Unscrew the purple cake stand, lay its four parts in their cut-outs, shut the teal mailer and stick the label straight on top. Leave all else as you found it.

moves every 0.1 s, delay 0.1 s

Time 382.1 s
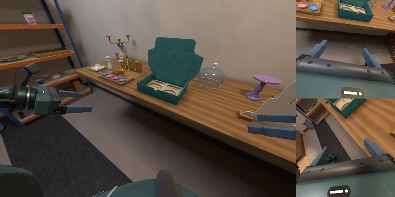C537 R580558295445558560582523552110e611487197 L440559321560555558571497429110e382584244 E508537

hold
E493504
E478511
E465517
E468516
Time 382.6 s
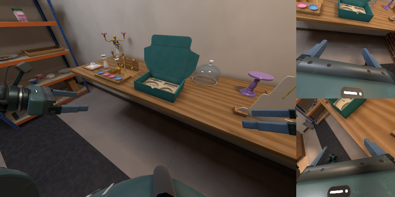C539 R577557299443558557579523557110e612487203 L435559318557555561574497433110e381583239 E505539

hold
hold
hold
hold
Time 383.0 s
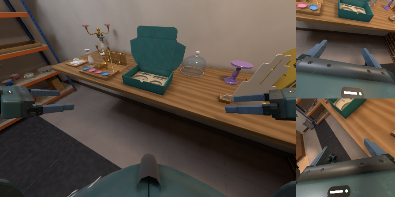C541 R570556306438558552574523564110e614486213 L427557312551555566580497440110e380582228 E500541

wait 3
R500498500 L500498500
R500494500e500494500 L500494500e500494500
R500487500e501487500 L500487500e501487499
R500482500e501481501 L500482500e501481499
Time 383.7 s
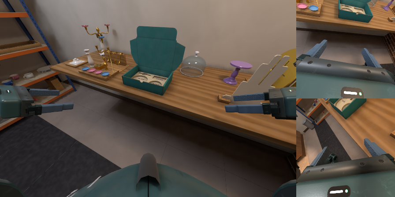C541 R570556306438558552574523564110e613486213 L427557312551555566580497440110e380583228 E500541

R500478500e499478500 L500478500e499478501
R500474500e497477498 L500474500e497476503
R500475500e497478498 L500475500e498476502
R500478500e499479499 L500478500e499478500
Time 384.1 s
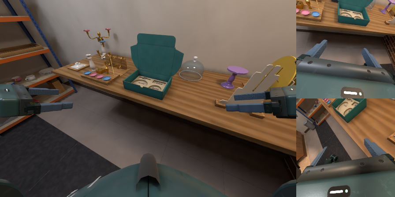C541 R570555306438558552574522564110e613486213 L427556312551555566580497440110e379582229 E500541

R500482500e501481501 L500482500e501481499
R500481500e501481500 L500481500e501481499
R500480500e501480500 L500480500e501481500
R500480500e500480500 L500480500e501480500
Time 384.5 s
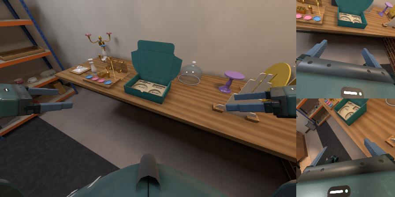C541 R570555306438558552574523564110e613486213 L427556312551555566580497440110e379582229 E500541

R500481500e500480500 L500481500e500481500
R500481500e500481500 L500481500e500481500
R500481500e500481500 L500481500e500481500
R500481500e500481500 L500481500e500480500
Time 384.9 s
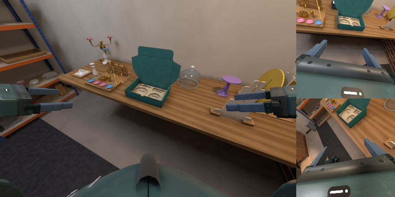C541 R570555306438558552574523564110e613486213 L427556312551555566580497440110e379582229 E500541

R500481500e500481500 L500481500e500481500
R500482500e501481500 L500482500e501482500
R500485500e503482502 L500485500e503484498
R500490500e504486502 L500490500e503488497
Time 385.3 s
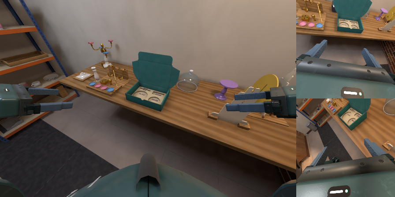C541 R570555306438558552574522564110e613486213 L427556312551555566580497440110e379582229 E500541

hold
hold
hold
hold
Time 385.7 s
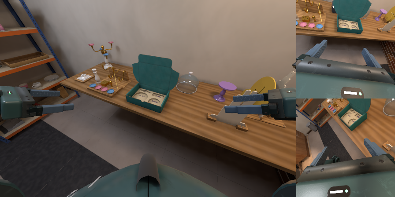C541 R570557306437558552574523564110e614486214 L427558312551555566580497440110e380582228 E500541

L500499500
hold
R499499499
R496499498499498501500e503503500
R493500496499496502500e508508500
R491500495498494503500e511512500
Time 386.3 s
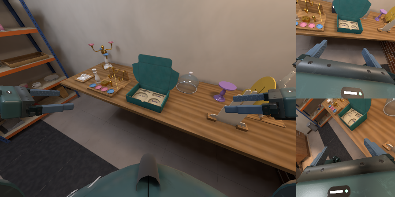C541 R569556306437558551573523564110e614486214 L427557312551555566580497440110e380582228 E500541

R489500493497493503500e513515501
R488501492496491502500e516519501
R487502490496490501500e517523503
R488504490496490500500e518526504
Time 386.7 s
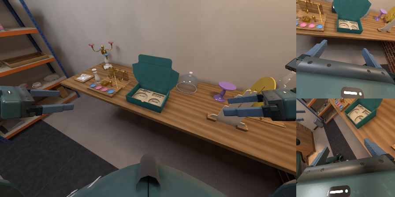C541 R564557303429558541564529571110e620493214 L427558312551555566580497440110e380582228 E500541

R491505490495491498500e517528507
R493507492495491496500e518532509
R496508496496493494500e518535512
R500510500496495492500e517536514
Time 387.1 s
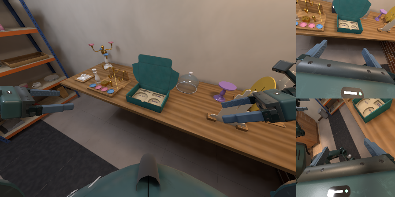C541 R560559299426562526554532577110e628505217 L427557312551555566580497440110e380582228 E500541

R503510506497498490500e514536519
R506509513499502488500e512536520
R508506519501505488500e510537522
R510503524503509489500e507536523
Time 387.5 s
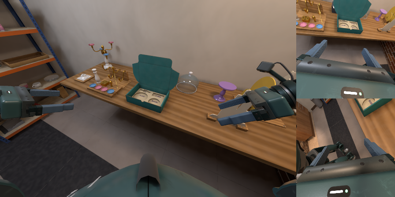C541 R561563301435573521556527578110e634521224 L427557312551555566580497440110e380582228 E500541

R511499529505512489500
R511495531506514491500
R510491532507516494500
R510487532508517495500
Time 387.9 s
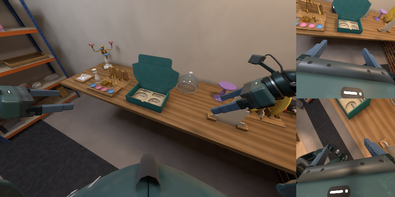C541 R565563313452580535572512569110e636536235 L427557312551555566580497440110e380582228 E500541

R510485530508517497500
R509483527508516499500
R507484522508515501500
R506486518507513501500
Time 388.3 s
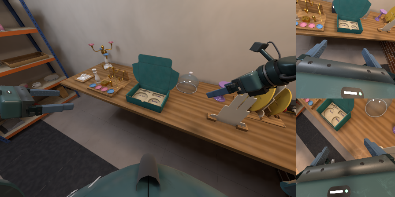C541 R570556326467577555587502550110e634545246 L427557312551555566580497440110e380582228 E500541

R504488513505509501500e497508511
R503491509503506501500e496508511
R502496505502504501500
R501498502
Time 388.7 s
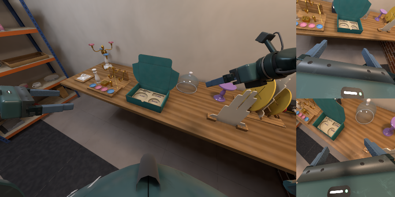C541 R571551333475571565593500536110e633549251 L427557312551555566580497440110e380582228 E500541

hold
hold
hold
L501499500
L504498500500501498500
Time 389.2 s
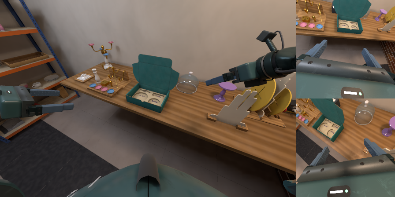C541 R572550333476571566594500534110e632549252 L427557312551555566580497440110e380582228 E500541

L510496501500503495500
L516494501500505492500
L521490501500506489500e499498504
L527486501500508486500e498496505
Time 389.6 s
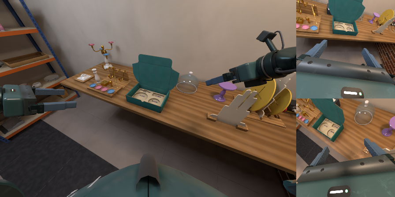C541 R572550333476571566594500534110e632549252 L432555313560550563576490436110e380582230 E500541

L531483499499509483500e498496508
L533479498498510479500e499497510
L534474497496511476500e498497512
L533470497493511473500e498496513
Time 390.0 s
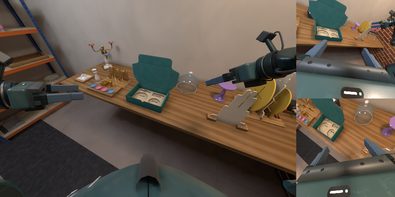C541 R572551333476571566594500534110e632549252 L446547312579531552561469427110e379580233 E500541

L531466498490510470500e498495513
L526464500488509469500e499495513
L520464504484508467500e498494513
L513465511480507466500e498493513
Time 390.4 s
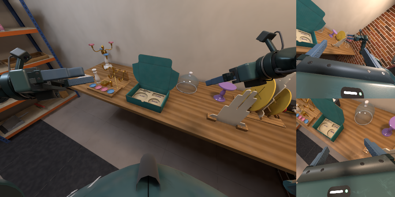C541 R572551333476571566594500534110e632549252 L459532312593498537527436429110e378578239 E500541

L507468519476505466500e498492514
L501473527472502467500e498491514
L497480533469500468500e497490513
L494487538467499470500e497488514
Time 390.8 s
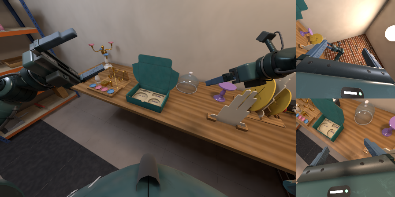C541 R572551333476571566594500534110e632549252 L461519322585466540483410459110e377574245 E500541

L494495541467498473500e497486515
L495502539467496476500e497485514
L498508535467496480500e497483514
L501512530468496484500e497481515
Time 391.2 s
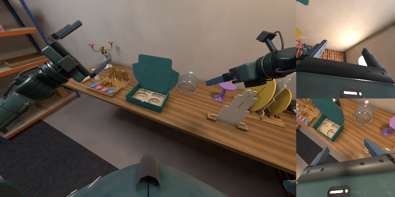C541 R572551333476571566594500534110e632549252 L459518339568461562448415504110e376568252 E500541

L503517525469496488500e498480514
L505522519469497492500e498479512
L506527513469497495500e498478511
L505533507469496497500e498478509
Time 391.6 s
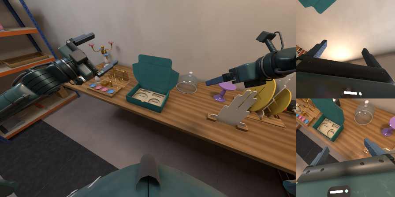C541 R572551333476571566594500534110e633549252 L461527349559485579434435537110e375560258 E500541

L503538501469496500500e497477506
L501540495469496502500e498478505
L500540490470496503500e498480504
L498540484471496505500e500481504
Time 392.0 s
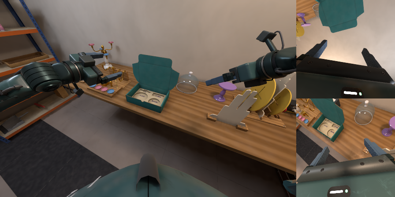C541 R572551333476571566594500534110e632549252 L462543349553523581430458558110e374550261 E500541

L495538480473497506500e499483501
L493535476474498506500e498484499
L492531474476498506500e500486500
L492526473478498506500e500488500
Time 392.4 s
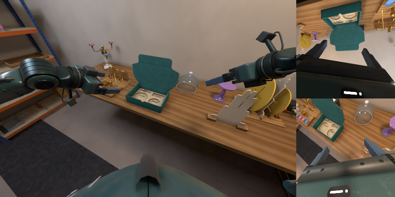C541 R572551333476571566594500534110e633549252 L460559339546558567430478568110e373543261 E500541

Re500499500 L492522473480498506500e499489499
L492519474482499505500e499490499
Re500502501 L493515477485499504500e498492499
L493511480487499504500e500493499
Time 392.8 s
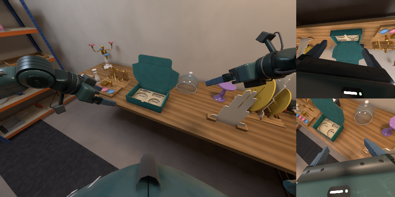C541 R572551333476571566594500534110e633549251 L456569328539578548429493570110e372538260 E500541

L495508483490500503500e501494499
L496506488493500502500
L497504492495500502500
hold
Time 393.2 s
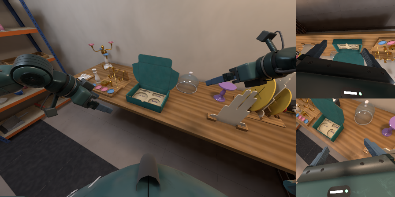C541 R572550333476571566594500534110e632549252 L454572321536586537429499570110e372535259 E500541

hold
hold
L500500500
B500498499
B501495496
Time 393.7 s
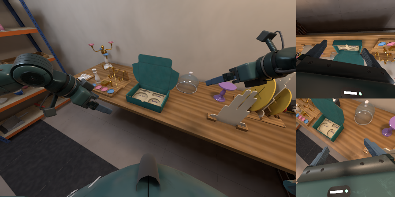C541 R572550333476571566594500534110e632549252 L454572320535587536429500571110e372535260 E500541

B501491493
B502487491
B502484489
B503481486
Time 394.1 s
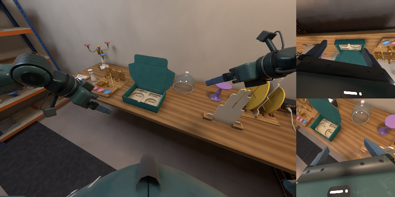C541 R572550333476571566594500534110e632549252 L454572321535587536429500571110e371535259 E500541

B503478484
B504475482
B504472480
B504470479
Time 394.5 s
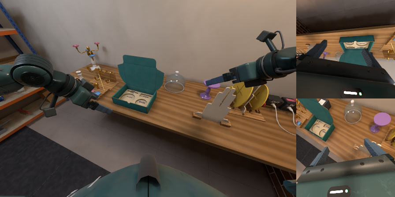C541 R572550333476571566594500534110e631549252 L454572320535587536429500571110e370535258 E500541

B504468477
B504466476
B505464474
B505463473
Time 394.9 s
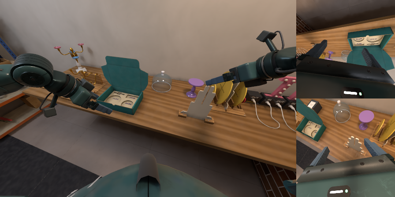C541 R572550333476571566594500534110e630549253 L454572320535587536429500571110e370535258 E500541

B505462473
B505462473
B505462473
B505462473
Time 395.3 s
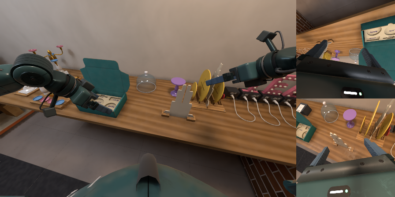C541 R572550333476571566594500534110e630549253 L454572320535587536429500571110e370535258 E500541

B505462473
B504463474
B504465475
B504467476
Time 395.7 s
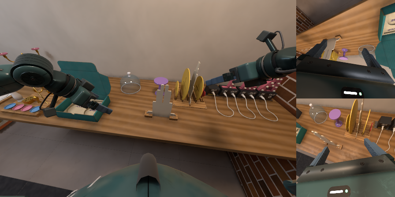C541 R572551333476571566594500534110e630549252 L454572320535587536429500571110e370535258 E500541

B505468477
B504471479
B504473481
B503476483
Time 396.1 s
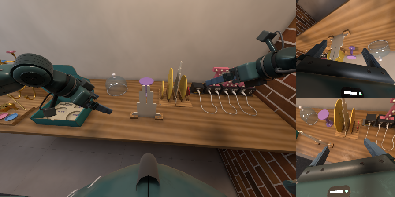C541 R572551333476571566594500534110e631549252 L454572320535587536429500571110e370535258 E500541

B503479485
B502482487
B502485489
B502489492
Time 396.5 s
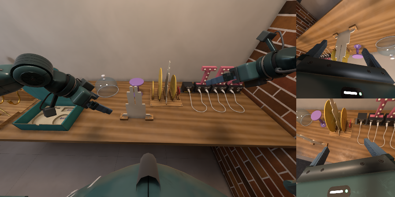C541 R572551333476571566594500534110e631549252 L454572320535587536429500571110e371535259 E500541

B501493495
B501496497
hold
hold
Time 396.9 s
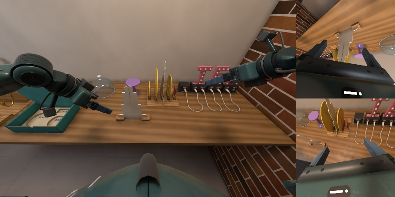C541 R572550333476571566594500534110e632549252 L454572321535587536429500571110e372535260 E500541

hold
hold
hold
hold
L502497509501498500500
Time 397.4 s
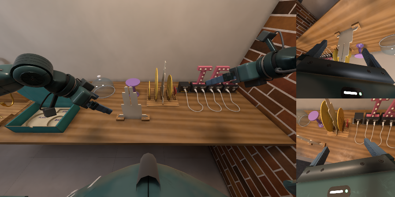C541 R572550333476571566594500534110e632549252 L454572320535587536429500571110e372535260 E500541

L504494520501496499500
L506490532502494498500
L508487541503492498500
L509485545503492498500
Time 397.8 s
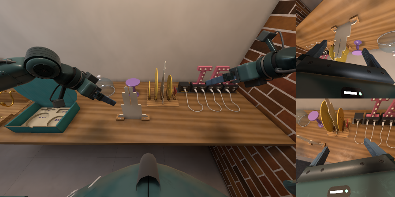C541 R572550333476571566594500534110e632549252 L456569331534585540424499565110e375535265 E500541

L509485547503491498500
L509485548503491497500e520493527
L509486548504491497500e522492526
L508491549504492498500e523495525
